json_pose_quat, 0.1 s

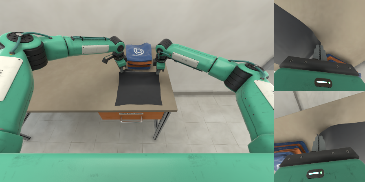R 715 -148 872, 14 0 -99, -99 5 -14, 2. L 729 108 878, 12 -2 -99, 90 43 10, 2. Base. Head 0 52. Camera 132 0 1407, 61 0 -79, 0 -100 0
{"right": {"position": [0.715, -0.148, 0.872], "rotation": [0.050, -0.688, 0.722, -0.046], "gripper": 0.002}, "left": {"position": [0.729, 0.108, 0.878], "rotation": [0.057, 0.532, 0.844, 0.026], "gripper": 0.002}, "base": [0.000, 0.000, 0.000], "head": [-0.001, 0.907]}

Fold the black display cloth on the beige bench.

{"right": {"position": [0.700, -0.147, 0.887], "rotation": [0.066, -0.687, 0.721, -0.061], "gripper": 0.000}, "left": {"position": [0.713, 0.110, 0.896], "rotation": [0.076, 0.572, 0.816, 0.035], "gripper": 0.000}}
